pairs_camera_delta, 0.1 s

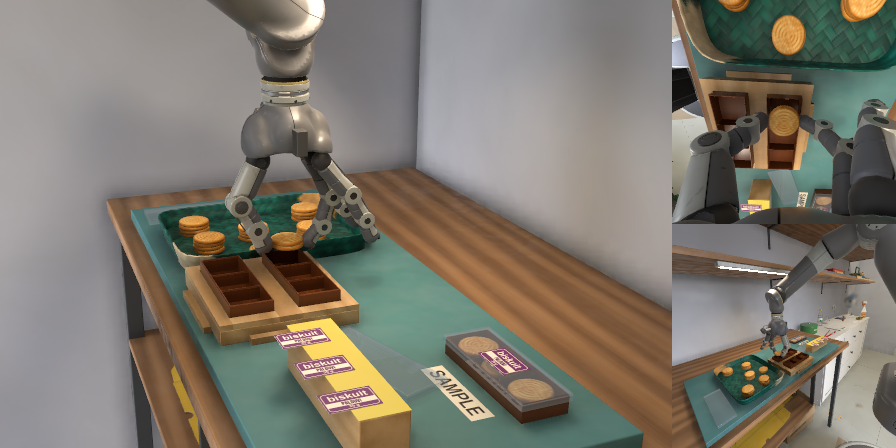R -64 14 1123, -1 95 33, 93 -11 34, 39, tips 0 -32 176, 30 109 170, 0 30 178, -30 106 170. Base. Camera 467, 0 -95 -33

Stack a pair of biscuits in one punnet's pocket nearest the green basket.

position x=-1 y=+9 z=+3 rotation rx=+0.0 ry=-0.1 rz=+0.0 grip=-15 thumb thumb_x=+0 thumb_y=+3 thumb_z=-1 index index_x=+0 index_y=+6 index_z=-5 middle middle_x=+0 middle_y=-5 middle_z=-2 ring ring_x=+0 ring_y=+0 ring_z=+0 | base forward=+0 left=+0 turn_left=+0.0
